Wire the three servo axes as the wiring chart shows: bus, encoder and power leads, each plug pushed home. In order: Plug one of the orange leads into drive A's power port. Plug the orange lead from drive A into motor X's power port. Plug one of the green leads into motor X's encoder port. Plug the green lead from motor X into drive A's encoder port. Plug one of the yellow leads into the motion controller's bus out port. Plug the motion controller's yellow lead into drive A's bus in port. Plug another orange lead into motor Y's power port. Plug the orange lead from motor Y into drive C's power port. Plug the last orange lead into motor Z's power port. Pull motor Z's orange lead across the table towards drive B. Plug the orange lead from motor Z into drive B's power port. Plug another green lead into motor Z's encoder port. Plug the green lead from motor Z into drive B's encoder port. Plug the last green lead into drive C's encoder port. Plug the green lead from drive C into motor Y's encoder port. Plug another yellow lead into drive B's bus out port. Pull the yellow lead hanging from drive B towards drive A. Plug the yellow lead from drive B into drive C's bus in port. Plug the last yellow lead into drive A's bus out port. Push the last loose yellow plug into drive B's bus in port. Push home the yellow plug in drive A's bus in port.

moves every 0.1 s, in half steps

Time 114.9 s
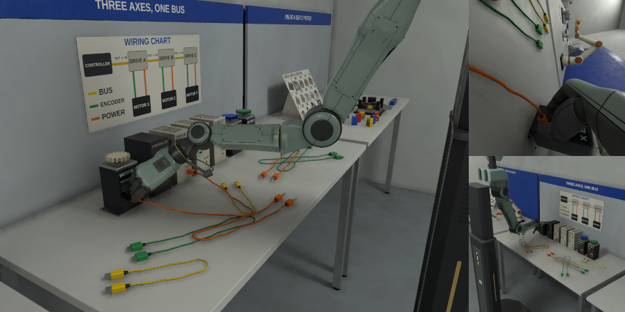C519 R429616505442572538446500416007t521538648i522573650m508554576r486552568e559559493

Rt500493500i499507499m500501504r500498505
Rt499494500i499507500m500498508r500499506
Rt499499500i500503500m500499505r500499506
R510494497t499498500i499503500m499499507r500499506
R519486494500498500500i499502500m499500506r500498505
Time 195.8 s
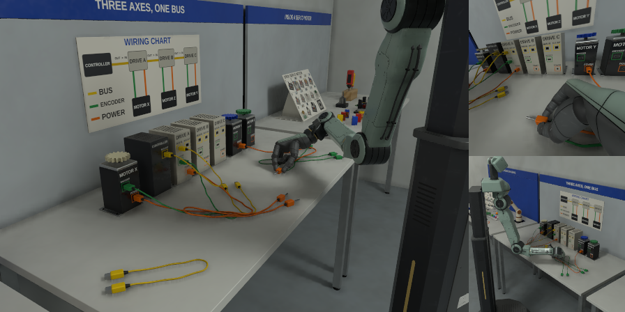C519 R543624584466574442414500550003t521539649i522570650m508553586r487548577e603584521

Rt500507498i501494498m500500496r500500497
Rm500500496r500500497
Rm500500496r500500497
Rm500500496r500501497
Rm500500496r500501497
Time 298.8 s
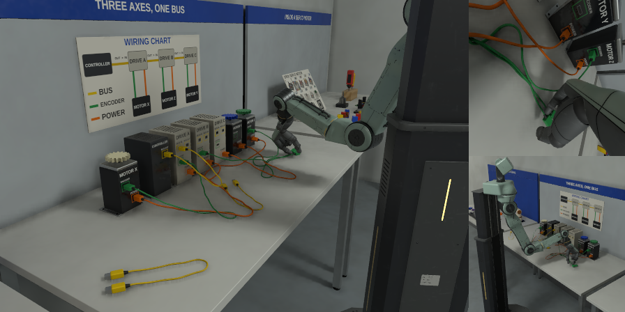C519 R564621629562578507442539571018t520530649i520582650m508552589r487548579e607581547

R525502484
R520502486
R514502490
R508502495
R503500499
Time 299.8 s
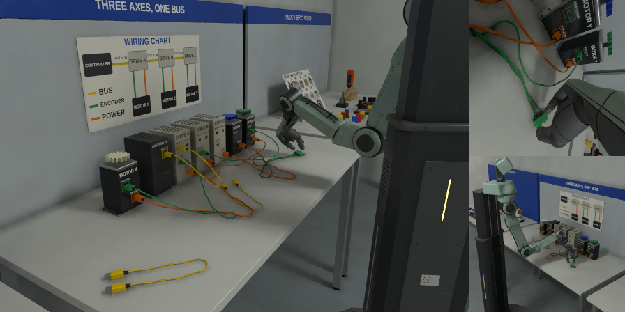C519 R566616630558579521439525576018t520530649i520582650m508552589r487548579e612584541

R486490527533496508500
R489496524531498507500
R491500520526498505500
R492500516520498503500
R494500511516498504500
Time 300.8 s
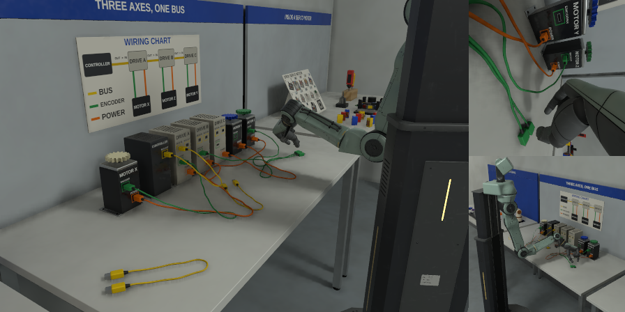C519 R562615637554573542438501578018t520530649i520582650m508552589r487548579e616586535

R506492485480506497500
R505492481472512496500
R506494477466514494500
R506498477466514494500
R506502479470514495500
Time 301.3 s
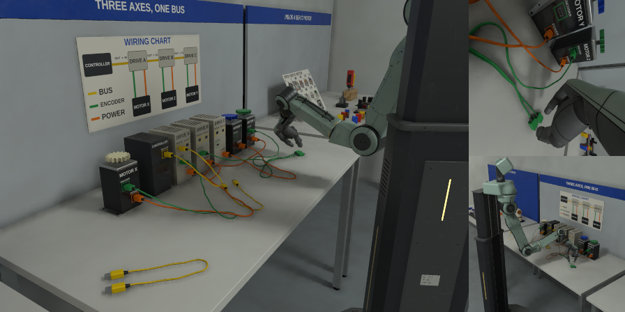C519 R564615630560579514447526581018t520530649i520582650m508552589r487548579e609583542

R505506481474512497500
R504514484477510498500
R503522491485508499500
R502528494492506499500
R501524498
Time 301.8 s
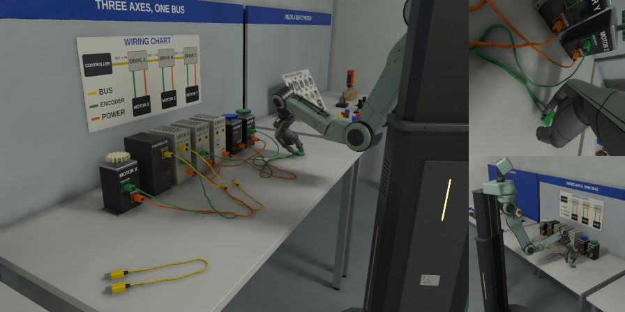C519 R565620626562578498454539580018t520530649i520582650m508552589r487548579e606581547

R500518500498500499500
hold
hold
hold
R507502494
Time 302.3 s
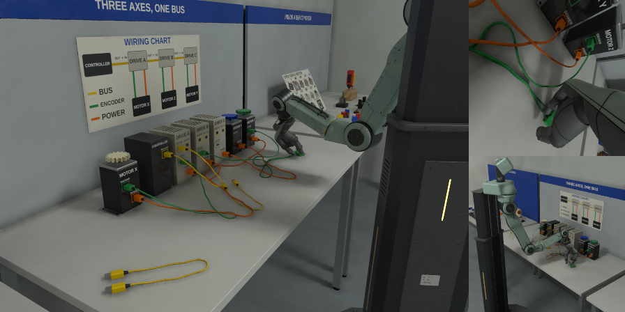C519 R565621626562578498454539580018t520530649i520582650m508552589r487548579e606581547

R513502488
R520500482
R522500480
R519502483
R513502488
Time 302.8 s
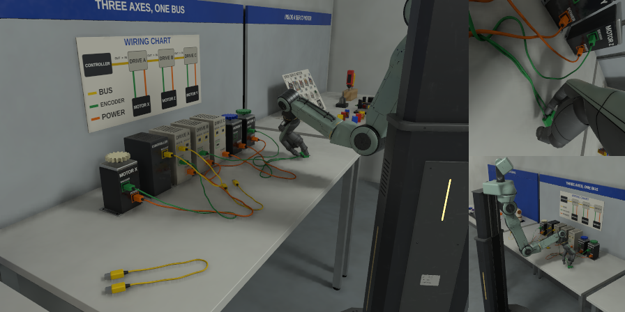C519 R570621621562579498453539580018t520530649i520582650m508552589r487548579e610583543

R507500494
hold
R501490503502500501500
R500478506508500501500
R494476515519498501500
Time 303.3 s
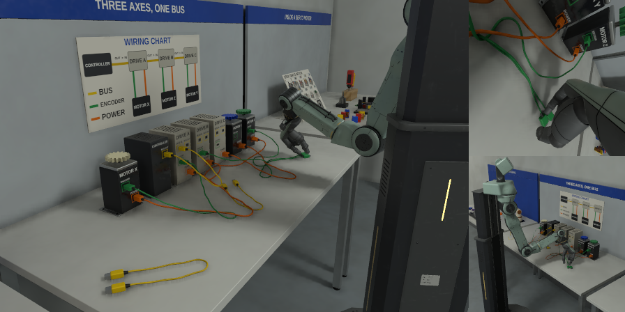C519 R570618622561579502453535581018t520530649i520582650m508552589r487548579e611583542

R492480523527496501500
R490486526533496503500
R492490529535496502500
R493494525532496501500
R492498521527498501500
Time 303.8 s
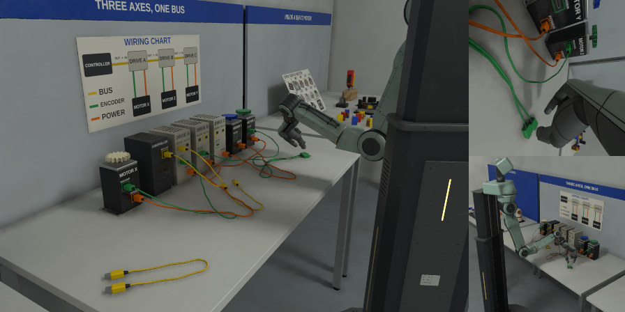C519 R568615630560576525450511586018t520530649i520582650m508552589r487548579e614585536

R496502516521500501500
R496500511516498502500
hold
hold
hold
hold
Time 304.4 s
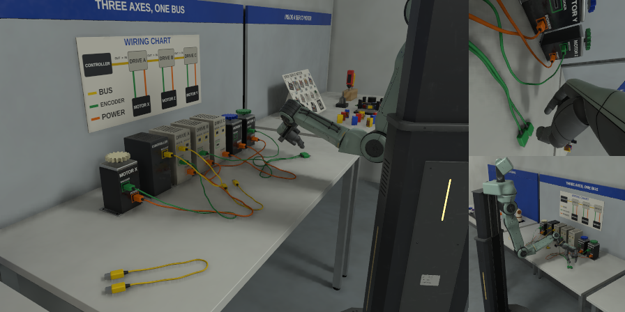C519 R567615633559573534449500586018t520530649i520582650m508552589r487548579e616586534

hold
R510502491500508500500
R520502480500514500500
R527510474500516500500
R527520474501518498500
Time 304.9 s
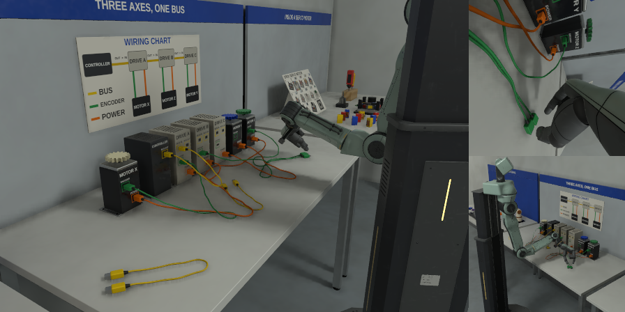C519 R571616629561573529457500590018t520530649i520582650m508552589r487548579e617586532

R520530480501514498500
R510534489500508500500
R504530495
R501524496
R503524497
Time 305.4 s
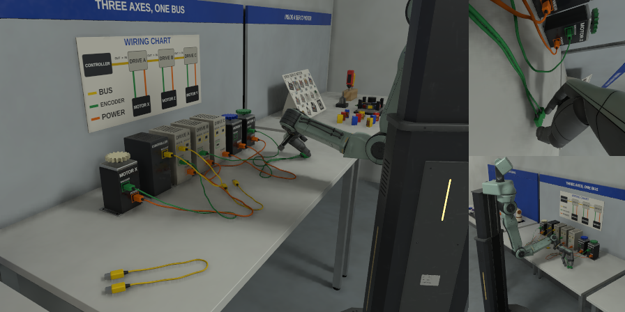C519 R574621626563573527464497593018t520530649i520583650m508552589r487548579e619586531

R503524499
R502524501
hold
R502520501
R501508503484498496500
R501496504477498494500
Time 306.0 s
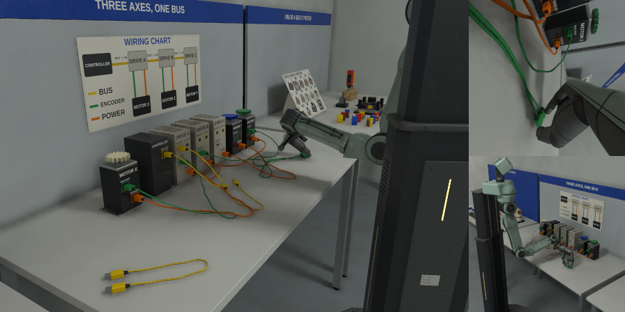C519 R574621626564573525463499593018t520530649i520583650m508552589r487548579e618586531

R502490505474500490500i500498500
R505488504472500490500
R506490500476500491500i500499500
R504494499481500493500
R502504501489500496500
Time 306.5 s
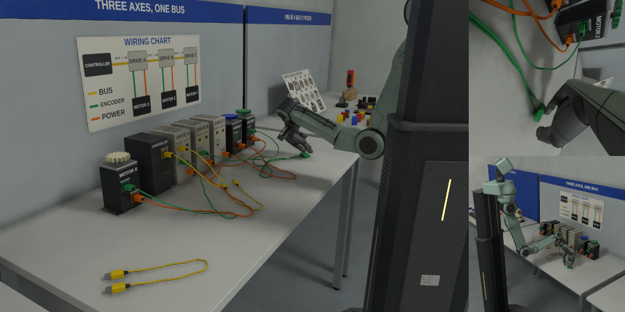C519 R575619626570571510464523590018t520530649i520581650m508552589r487548579e612584538

R501508503
R499506508
R497506514i500502500
R497506520
R496504522i499505501
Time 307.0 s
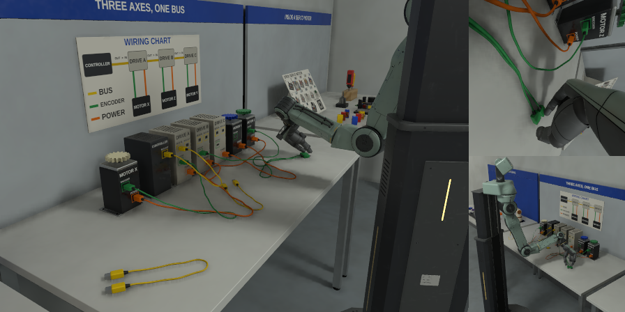C519 R575620628570571508465524590016t520530649i521578649m508552589r487548579e610583541

R495504519i499507501
R496504518
Ri499508502
R501500504
R500488500504500501500i500499500
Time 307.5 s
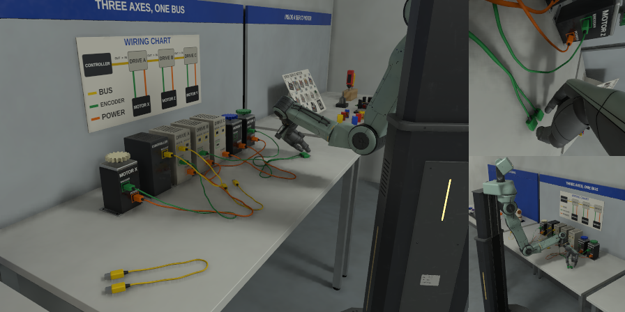C519 R574620632570571508464525590019t520530649i520585651m508552589r487548579e609582543

R496480499508500503500i500496499
R489480496513500505500
R485482494519500507500
R485488494523500508500
R487496495521500508500
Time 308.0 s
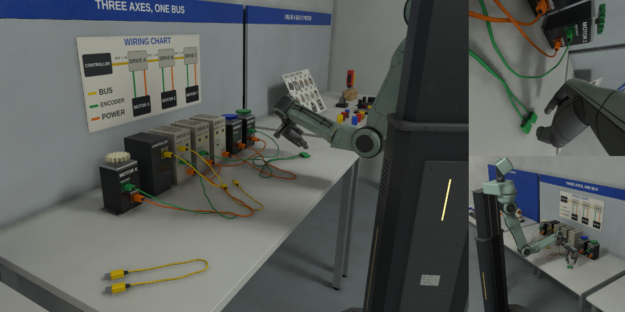C519 R571615631566573518464510593018t520530649i520582650m508552589r487548579e611584539

R489498496514500507500
R492500497511498504500
hold
R498500499502500501500
hold
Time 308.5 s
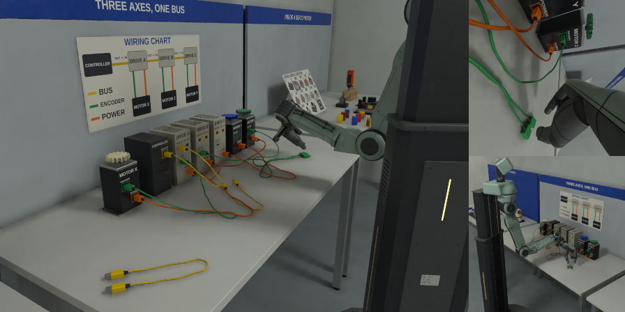C519 R569615631563573525463500593018t520530649i520582650m508552589r487548579e613585536

hold
R511502493
R523504485
R532506478
R534510476
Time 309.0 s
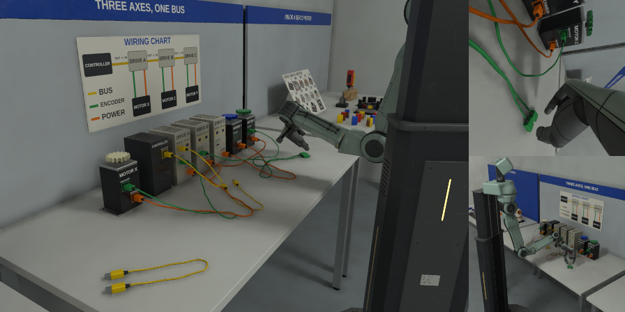C519 R573616628563573525463500593018t520530649i520582650m508552589r487548579e617586533

R530516477
R523518483
R514516490
R508514495
R503514499
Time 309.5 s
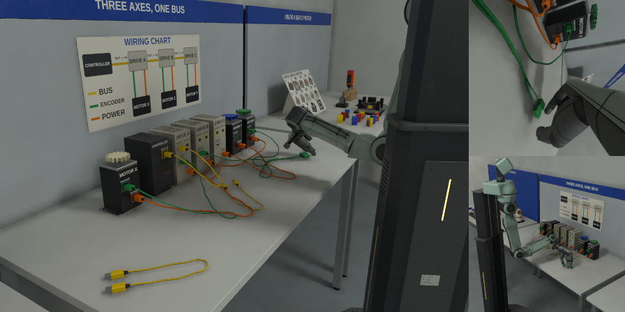C519 R579620624563573525463500593018t520530649i520582650m508552589r487548579e622587528

R500512500
R499508504
R498506506
R495506507
R495508507
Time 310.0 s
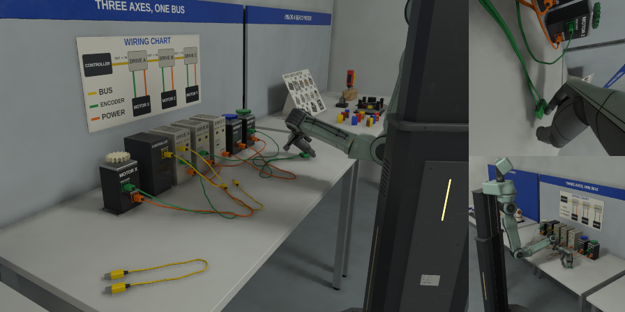C519 R578622625563573526463499593017t520530649i520580650m508552589r487548579e622587529

R495512509i500503501
R495512509
R493514508i499506501
R488516509
R487516506i499508501
